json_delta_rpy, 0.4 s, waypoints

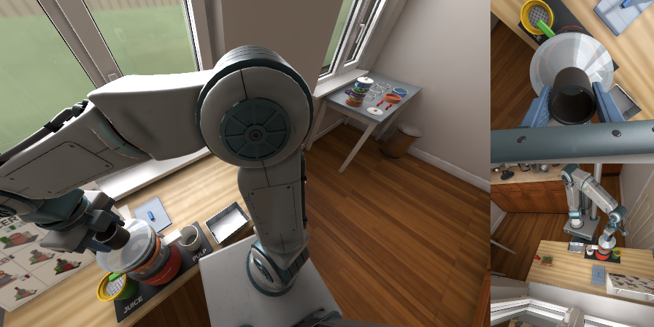R 246 372 355, 1 0 -100, 91 -43 1, 49. Base. Camera -4 120 774, 61 -26 -75, -39 -92 0

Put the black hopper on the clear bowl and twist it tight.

{"arm": {"position": {"x": 0.9, "y": -1.2, "z": -16.0}, "rotation": {"roll": -0.2, "pitch": -0.4, "yaw": 0.0}, "grip": 0.36}}
